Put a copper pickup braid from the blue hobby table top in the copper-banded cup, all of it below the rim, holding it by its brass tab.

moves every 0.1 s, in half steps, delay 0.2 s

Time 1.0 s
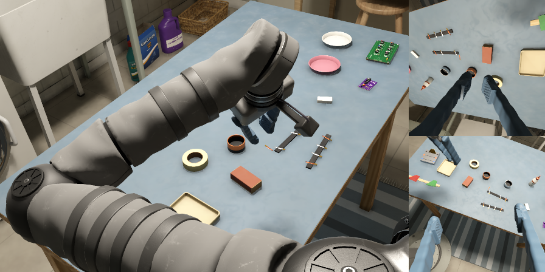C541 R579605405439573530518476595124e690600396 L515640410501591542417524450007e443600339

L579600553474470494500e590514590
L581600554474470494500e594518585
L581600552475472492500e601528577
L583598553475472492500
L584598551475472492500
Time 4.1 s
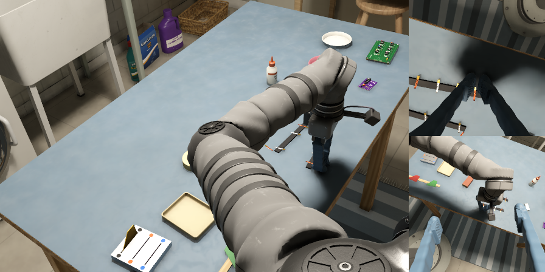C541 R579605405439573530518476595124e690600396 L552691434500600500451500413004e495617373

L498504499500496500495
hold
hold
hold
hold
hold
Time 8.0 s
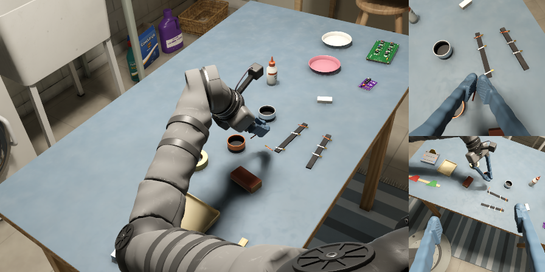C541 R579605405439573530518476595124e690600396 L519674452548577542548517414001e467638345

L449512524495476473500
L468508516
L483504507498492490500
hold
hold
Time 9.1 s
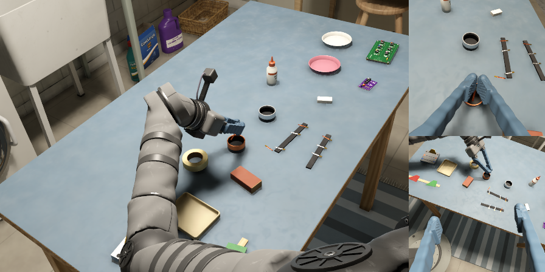C541 R579605405439573530518476595124e690600396 L507677458556567549566500425000e469642343

L498532499
L496524498
L496514498
hold
hold
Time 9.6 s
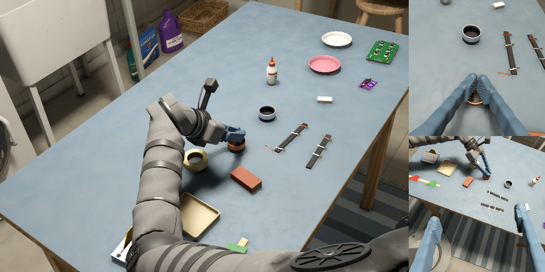C541 R579605405439573530518476595124e690600396 L507683458556567549566500425000e471643343

hold
L500502500500500500509
hold
L500498500
L498484499
L497468496
L490442493
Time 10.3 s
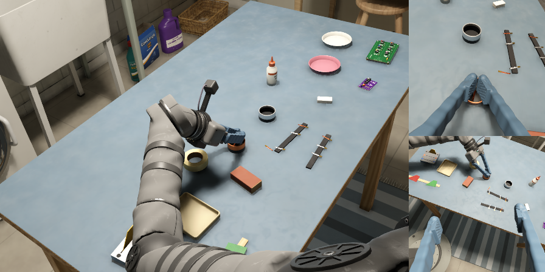C541 R579605405439573530518476595124e690600396 L507684458556567549566500425003e471644343

L485422486500500500535
L476404480
L469398472
L467410471
L473428474
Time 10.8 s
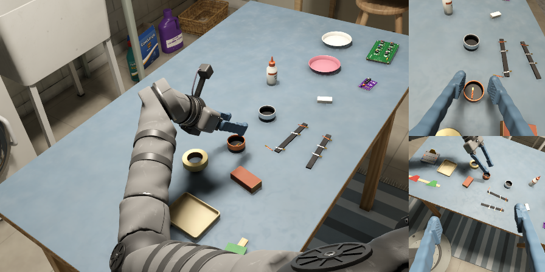C541 R579605405439573530518476595124e690600396 L504670456556567549566500425040e466640341

L482456482
hold
hold
hold
hold
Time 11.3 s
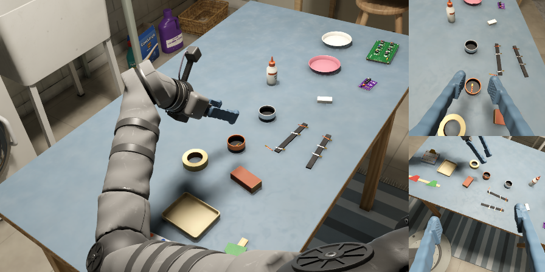C541 R579605405439573530518476595124e690600396 L499658452556567549566500425040e459635339

hold
hold
hold
hold
hold
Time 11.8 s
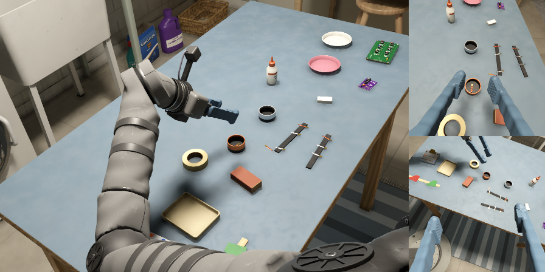C541 R579605405439573530518476595124e690600396 L499658452556567549566500425040e459635339

hold
hold
hold
hold
hold
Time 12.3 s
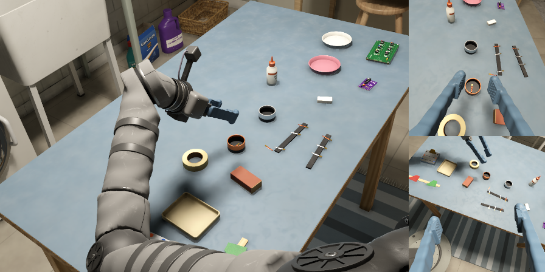C541 R579605405439573530518476595124e690600396 L499658452556567549566500425040e459635339

done
